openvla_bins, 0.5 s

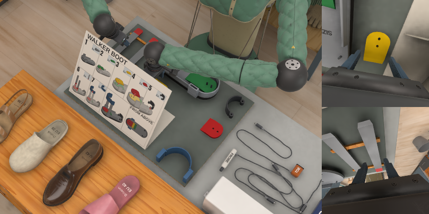R -170 -291 1973, 25 15 96, -77 -57 29, 48. L -28 -105 1897, -3 48 88, -64 67 -38, 81. Camera 1673, 2 -48 -88

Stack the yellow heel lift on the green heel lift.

128 128 128 128 128 128 110 128 137 145 128 128 128 188
